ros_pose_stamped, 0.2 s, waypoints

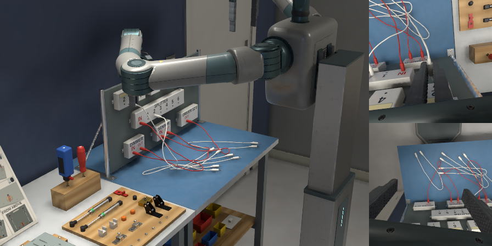R 343 -105 1466, 1 0 -100, 18 98 0, 128. L 584 323 1210, 1 0 -100, -3 100 0, 11. Base. Camera -655 1761 1909, 53 -76 -38, -82 -57 -1
right_pose: {position: {x: 0.3432, y: -0.1049, z: 1.4665}, orientation: {x: 0.090, y: 0.996, z: 0.001, w: 0.006}}
right_gripper: {position: 0.1280}
left_pose: {position: {x: 0.5843, y: 0.3233, z: 1.2104}, orientation: {x: -0.015, y: 1.000, z: 0.001, w: 0.007}}
left_gripper: {position: 0.0107}
base: {forward: 0.0000, left: 0.0000, turn_left: 0.000}

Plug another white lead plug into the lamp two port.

right_pose: {position: {x: 0.3419, y: -0.1049, z: 1.4667}, orientation: {x: 0.090, y: 0.996, z: 0.001, w: 0.007}}
left_pose: {position: {x: 0.5919, y: 0.3239, z: 1.2060}, orientation: {x: -0.016, y: 1.000, z: 0.002, w: 0.013}}
left_gripper: {position: 0.0000}
